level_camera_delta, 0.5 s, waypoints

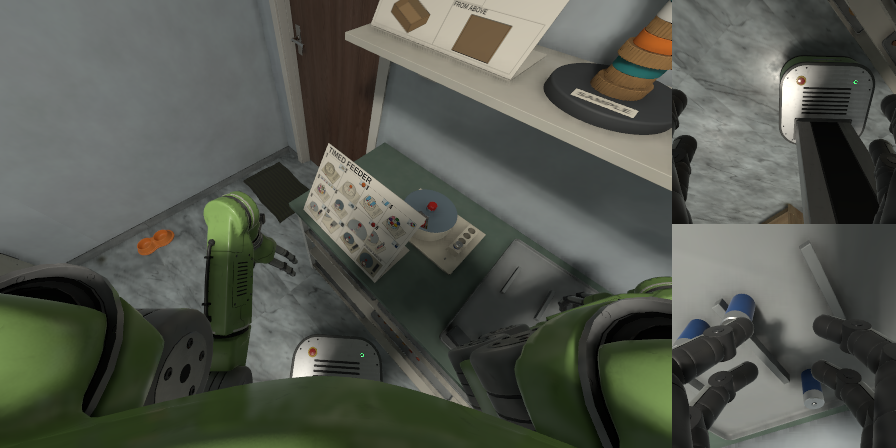R 696 691 112, 19 98 5, -21 -1 98, 39, tips 18 -28 146, 18 28 147, -18 28 147, -18 -28 147. L -196 601 237, 0 100 0, 100 0 -6, 126, tips 18 74 147, 18 -74 147, -18 -74 147, -18 74 147. Base. Camera 781, 0 85 53, 100 0 0

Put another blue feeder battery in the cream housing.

R576507416498512502501t500500500i500500500m500499500r500500500 L500500500500500500500 B500500500
